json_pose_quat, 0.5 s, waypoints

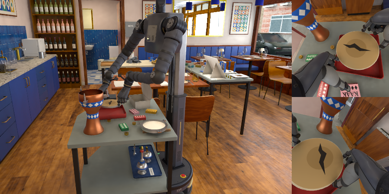R 412 -250 95, -6 13 -99, 92 40 0, 55, tips 11 0 124, 12 97 125, 6 44 71, -10 40 63, -21 39 57. L 302 -111 112, -28 -33 -90, -87 -30 38, 62, tips 15 6 125, 15 -99 126, 6 -44 74, -10 -40 66, -22 -39 60. Base. Camera 921 1419 666, -45 -84 -30, -88 47 0
{"right": {"position": [0.412, -0.250, 0.095], "rotation": [0.061, -0.546, -0.834, -0.041], "gripper": 0.055, "thumb": [0.011, 0.000, 0.124], "index": [0.012, 0.097, 0.125], "middle": [0.006, 0.044, 0.071], "ring": [-0.010, 0.040, 0.063], "little": [-0.021, 0.039, 0.057]}, "left": {"position": [0.302, -0.111, 0.112], "rotation": [0.221, 0.807, -0.547, -0.022], "gripper": 0.062, "thumb": [0.015, 0.006, 0.125], "index": [0.015, -0.099, 0.126], "middle": [0.006, -0.044, 0.074], "ring": [-0.010, -0.040, 0.066], "little": [-0.022, -0.039, 0.060]}, "base": [0.000, 0.000, 0.000]}

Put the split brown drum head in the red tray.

{"right": {"position": [0.409, -0.247, 0.091], "rotation": [0.065, -0.542, -0.837, -0.043], "gripper": 0.051, "thumb": [0.015, 0.002, 0.124], "index": [0.015, 0.093, 0.126], "middle": [0.006, 0.044, 0.073]}, "left": {"position": [0.302, -0.114, 0.112], "rotation": [0.224, 0.803, -0.552, -0.017], "gripper": 0.063, "thumb": [0.015, 0.005, 0.125], "index": [0.019, -0.101, 0.125], "little": [-0.021, -0.039, 0.058]}, "base": [0.000, 0.000, 0.001]}
